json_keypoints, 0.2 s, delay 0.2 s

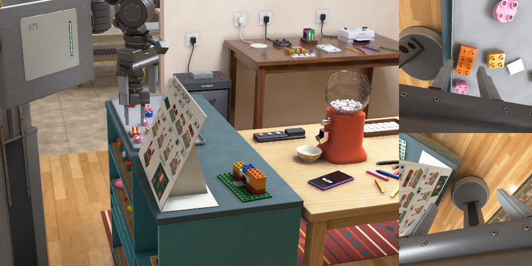R 456 -38 363, 0 0 -100, 0 -100 0, 110. L 60 471 58, 0 0 -100, 78 63 0, 44. Base. Camera 1295 -1184 803, -47 81 -36, 86 51 2
{"right": {"points": [455.6, -38.1, 482.8, 455.5, 26.9, 362.8, 455.5, -103.1, 362.8]}, "left": {"points": [60.3, 471.6, 178.0, 85.2, 491.4, 57.9, 35.0, 451.0, 58.1]}, "base": [0.0, 0.0, 0.000]}

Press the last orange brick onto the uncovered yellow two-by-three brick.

{"right": {"points": [455.6, -38.0, 482.7, 455.6, 27.0, 362.7, 455.6, -103.0, 362.7]}, "left": {"points": [61.6, 471.6, 150.1, 86.6, 491.1, 30.0, 36.1, 451.2, 30.2]}}
